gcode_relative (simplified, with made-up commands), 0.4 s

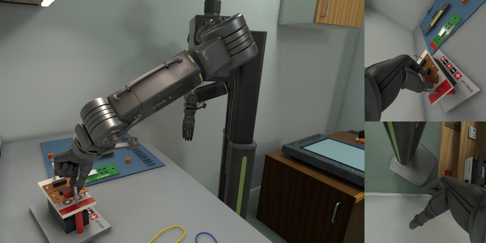R 87 -249 804, -5 -60 -80, 10 79 -60, 81, tips 13 -10 103, 18 89 104, 3 90 105, -11 90 102, -24 88 86. L 422 561 969, 19 16 -97, -66 75 -1, 2, tips 12 -29 105, 13 -48 106, 6 -38 53, -8 -35 47, -18 -35 42. Base. Camera 220 1046 1285, -6 -95 -31, -100 5 3

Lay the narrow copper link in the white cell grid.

T2 G91 G1 X-0.4 Y0.5 Z-0.3 A0.0 B0.0 C0.0 S0.2
